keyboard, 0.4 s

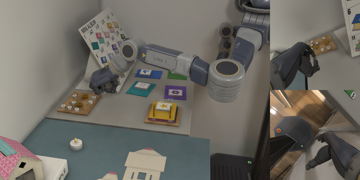R 463 639 1350, 62 76 -18, -76 64 9, 96, tips 15 -12 123, 21 106 124, 4 106 125, -13 107 122, -28 104 102. L -113 527 980, 2 97 23, 100 0 -9, 4, tips 18 -33 106, 18 -59 108, 6 -45 62, -10 -42 56, -22 -41 51. Base. Camera 1401, 0 46 89, 100 0 0

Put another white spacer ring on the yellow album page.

L> d83 r7 s28 e16 x4
